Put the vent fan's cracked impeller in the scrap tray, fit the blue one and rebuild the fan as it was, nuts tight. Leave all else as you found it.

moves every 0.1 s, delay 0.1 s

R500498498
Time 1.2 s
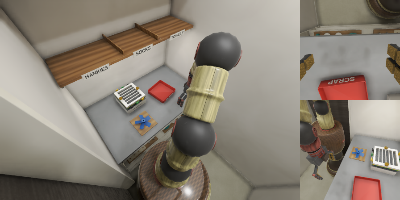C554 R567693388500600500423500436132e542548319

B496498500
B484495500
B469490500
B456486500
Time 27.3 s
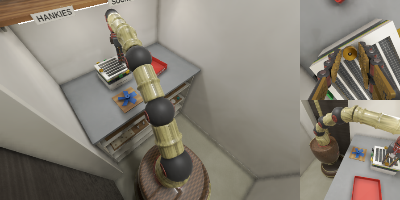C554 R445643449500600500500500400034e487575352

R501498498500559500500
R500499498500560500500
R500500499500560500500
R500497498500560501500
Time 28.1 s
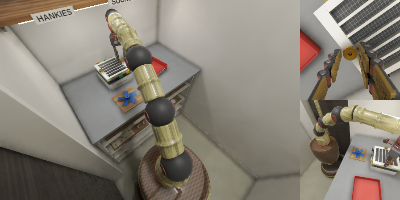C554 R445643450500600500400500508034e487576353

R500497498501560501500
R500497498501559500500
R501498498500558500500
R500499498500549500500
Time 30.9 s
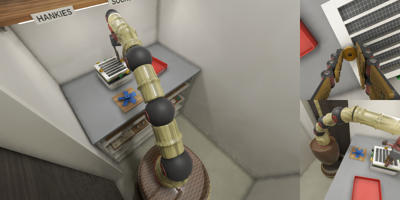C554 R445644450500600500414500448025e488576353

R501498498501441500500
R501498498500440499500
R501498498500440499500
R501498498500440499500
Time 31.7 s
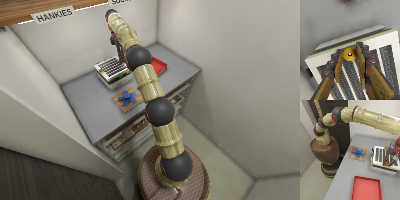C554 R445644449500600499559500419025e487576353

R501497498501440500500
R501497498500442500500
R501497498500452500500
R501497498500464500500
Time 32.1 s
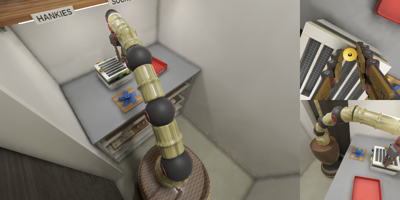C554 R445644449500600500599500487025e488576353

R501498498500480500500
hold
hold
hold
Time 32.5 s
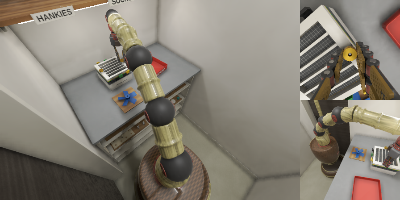C554 R445644449500600500599500512025e488576353

R501498498500500500510
R501498498500501500509
R501498498500502500500
R500498498500504500500
R500498498500514500500
R500498498500526500500
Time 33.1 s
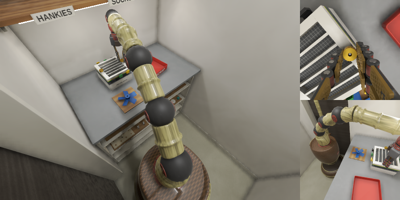C554 R445643449500600500600500507029e487576353

R500498498500541500500
R500498498501552500500
R500498498501558500500
R500498498500559500500
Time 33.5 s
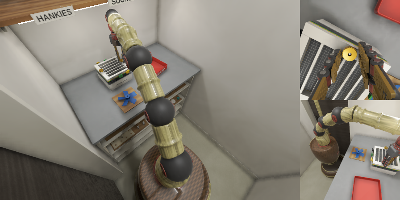C554 R445643449500600500587500450034e487575352

R500499499500560500500
R500499499500560500500
R500498498500560500500
R501498498500559500500
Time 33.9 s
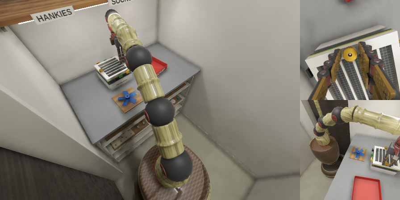C554 R445643450500600500521500402034e487576353

R501498498500559500500
R501499499500560500500
R500498499501560500500
R500498498501560500500
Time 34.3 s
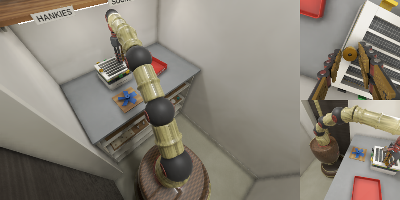C554 R445643450500600499442500418034e487576353

R500498498500559500500
R501498498500559500500
R501499498500560500500
R501498498501560500500
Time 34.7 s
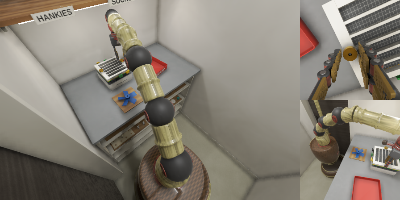C554 R445643450501600500401501487034e487576353

R501498498501560501500
R500498498501560501500
R500498497500560500500
R500498498500557500500
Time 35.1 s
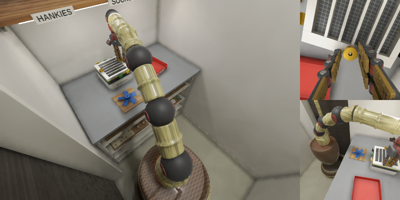C554 R445643450500600500424500565034e487576353

R500499498500548500500
R501498498500536501500
R501498498500520500500
R501498498500508500500
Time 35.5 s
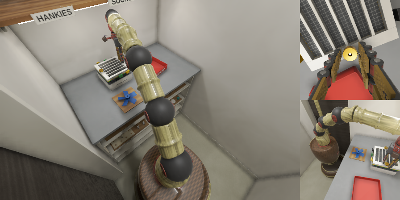C554 R445643450500600500475500597034e487576353

hold
hold
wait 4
R500499498
hold
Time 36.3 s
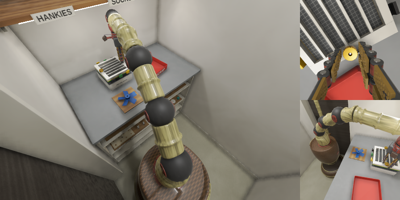C554 R445644450500600499478501598034e487576353

hold
hold
R501497498501500500482
R501497498501499500500
hold
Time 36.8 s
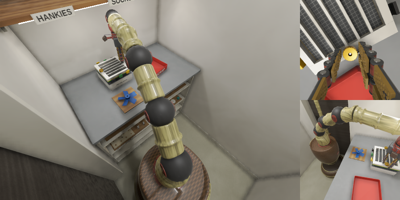C554 R445643449500600500477500597034e488575352

R500498498500499500500
R500499499500498500500
R500499498500496500500
R500499498500487500500
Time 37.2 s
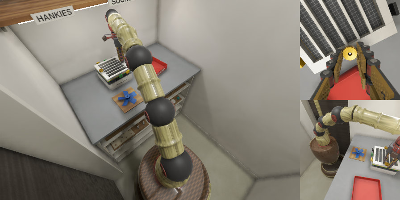C554 R445643450500600500474500597027e487575352

R500499498500475500500
R500498498500459500500
R500498498500448500500
R500498498500442500500
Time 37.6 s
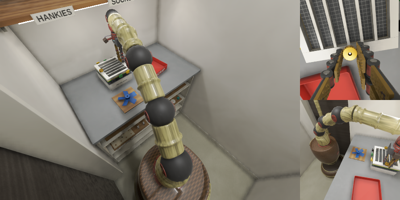C554 R445643450500600500431500572026e488575352

R500498497500441499500
R500498497500440499500
R501498497500440499500
R501498498500440500500
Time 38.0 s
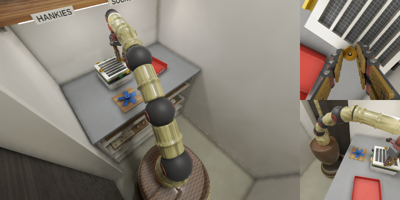C554 R445643450500600500400500498025e488575352

R501498498500440500500
R501498498500440499500
R501498498500440499500
R501498498500441499500
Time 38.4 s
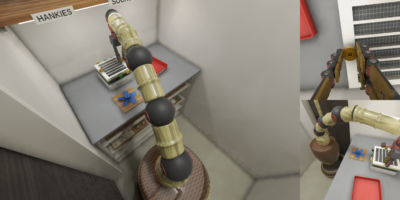C554 R445643450500600500434500425025e488575352

R501498498500441499500
R501498498500440499500
R501498498500440499500
R501498498500440499500
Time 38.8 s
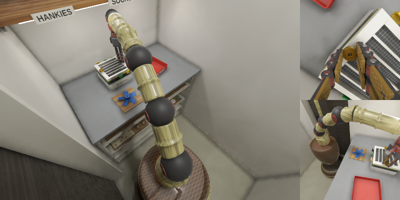C554 R445643450500600500511500401025e488576353

R501497498500440500500
R501497498500440500500
R501497498501440500500
R501496498501440499500
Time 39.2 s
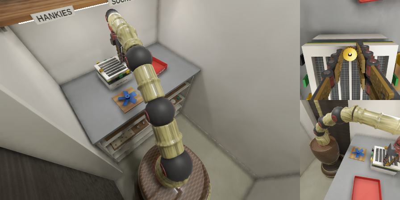C554 R445643449500600500581500441025e488575352

R501496498501442499500
R501495498500452500500
R501496498500464500500
R501498498500480500500
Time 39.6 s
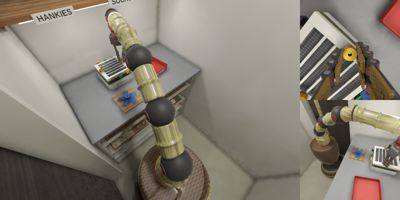C554 R445642449500600500600500505025e488575353

hold
hold
hold
R500491498
R501484498
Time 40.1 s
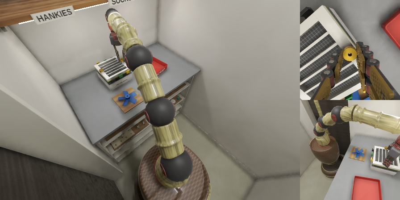C554 R445642449500600500599500511025e488575352

R501483498
R503489496500503500500
R507495493500510500500
R514497489500518500500
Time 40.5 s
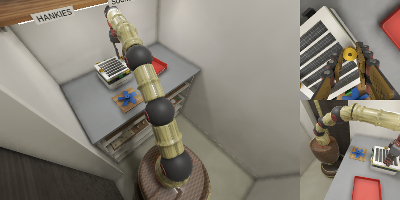C554 R446638449500600500600500509025e488574352

R523498483500528500500
R530500479500536500500
R534501477500540500500
R534502476500542500500
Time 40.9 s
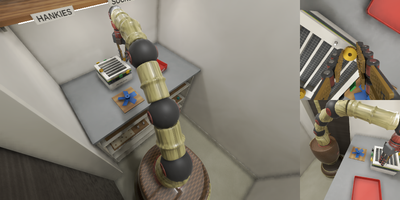C554 R455638443500600500595500468025e496561343

R533503476500542500500
R533504477500542500500
R533504477500542499500
R533504477499541499500
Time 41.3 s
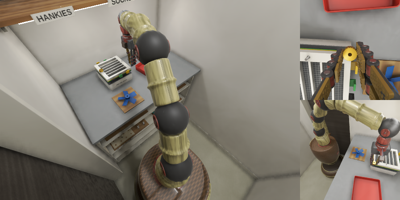C554 R468640434499600501561501421025e503552333

R528506480499534500500
R521511485500527500500
R512523491500516500500
R505536495500508499500
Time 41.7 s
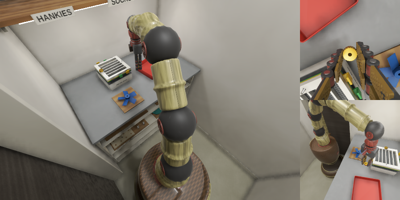C554 R478644427500600501520501402025e507548329

R502548498500503499500
R502552498500502500500
R502545498500502500500
R502534498
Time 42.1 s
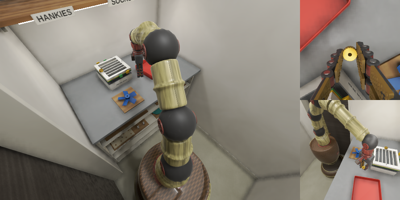C554 R480664426500600500515499401025e506553333

R500521498
R500513498
R500504499
hold
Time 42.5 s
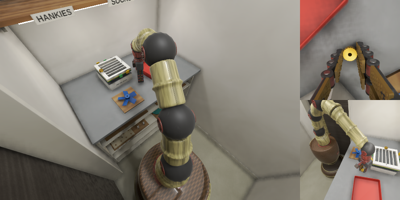C554 R480673426501600500515500401025e505556335

hold
R500499499500500500515
hold
hold
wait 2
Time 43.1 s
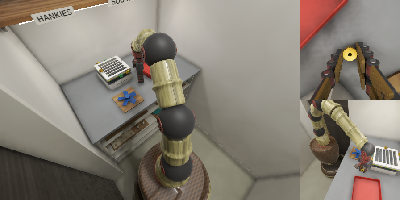C554 R480673426500600500515500401026e505556336

hold
hold
hold
R500493499
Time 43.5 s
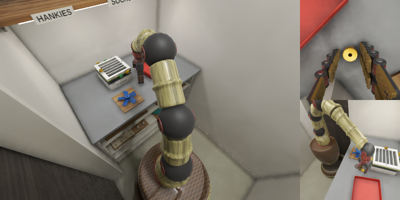C554 R480673426500600500515500401040e505556335

R500483499
R498468499501502500500
R496455498501505500500
R492446497500509500500
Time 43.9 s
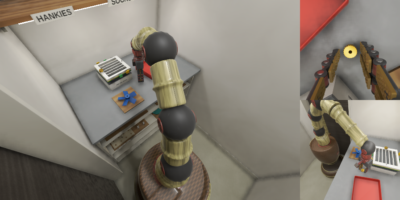C554 R480665426500600500513500401040e506552332

R488444497500514500500
R479450497500523500500
R468462496500535501500
R459476495499544501500
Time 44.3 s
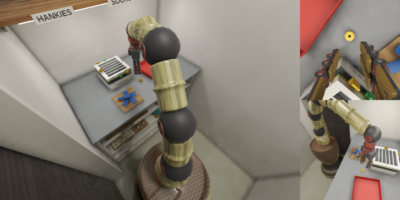C554 R473645426500600501488501401040e504548328

R455488495499549501500
R455494496499550500500
R456495496500550500500
R456494496500550501500
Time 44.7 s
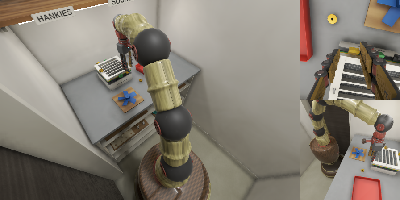C554 R456640425501600500429500430040e496551330

R456495495501550501500
R456495495500550501500
R456495495500550501500
R457496496500551501500
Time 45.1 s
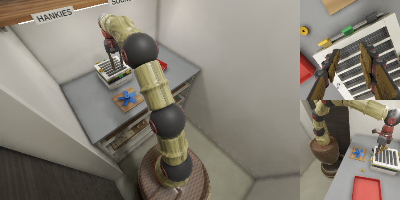C554 R438639423501600500400501492040e488556332

R457497496500551501500
R458497496501549501500
R460499496501546501500
R467499496500539501500
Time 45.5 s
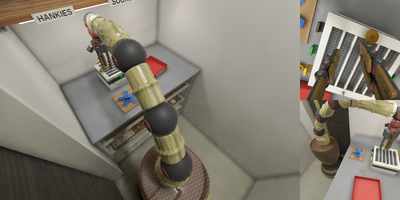C554 R421638422501600500418500557040e479562335

R476499498500528501500
R487498499500517501500
hold
hold
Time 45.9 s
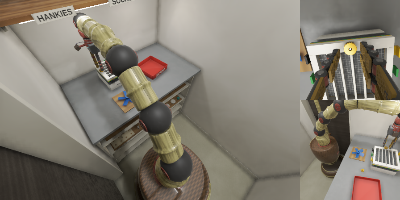C554 R412638421500600500443500582040e475566336

hold
hold
hold
R501499499
hold
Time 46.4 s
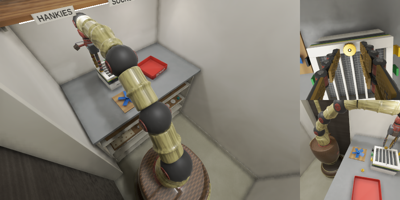C554 R412638421500600500443500582040e475566336

R502499500
hold
hold
hold
R501499499500509500500
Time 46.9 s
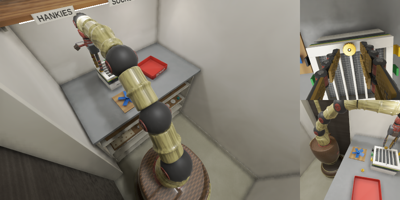C554 R412638422500600500443500582040e475566336

R501501498500520500500
R501503498500533501500
R501504498500542501500
R501503498500548501500
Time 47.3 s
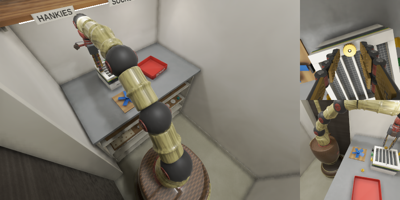C554 R412640421500600500472500596040e475565336

R501503498500550500500
R501503499500547500500
R501504499500541500500
R501505500500529501500
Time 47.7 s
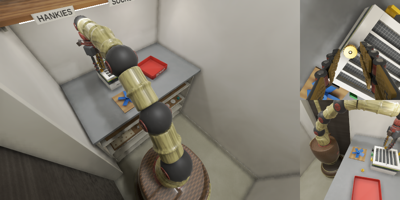C554 R412641421500600500531500595040e475566336

R502505499500516501500
R502503499500507500500
hold
hold
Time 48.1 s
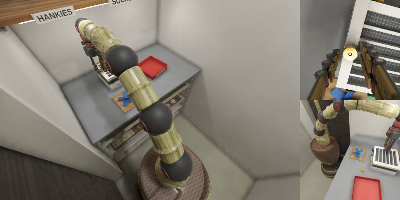C554 R412644421500600500557500582040e475566336

hold
hold
R501498500500499500476
hold
R501498500500499501500
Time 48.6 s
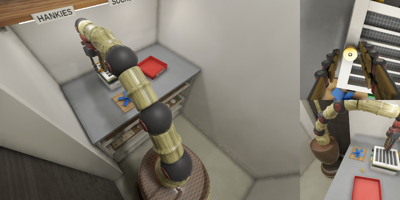C554 R412644421500600500556500583040e474566336

R501498499500499501500
R501498499500498500500
R501498499500495500500
R501498500500481500500
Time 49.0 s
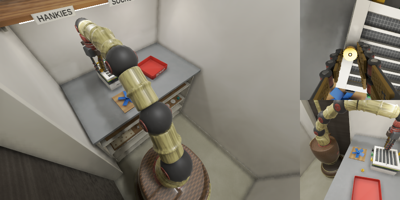C554 R411644421500600500553500585027e475566336

R501498499500464500500
R501498499500451500500
R502498499500444500500
R502498499501441500500
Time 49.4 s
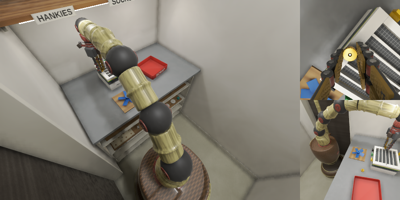C554 R412644421500600500495500600025e475566336

R502498500501440500500
R502498500501440500500
R501498500501440500500
R501498500501440500500
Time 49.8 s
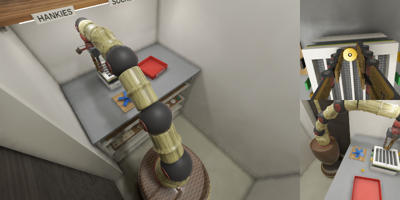C554 R412644421500600500423500564025e475566337

R501498500501440500500
R501498500501441500500
R501498501501441500500
R501498501501440500500
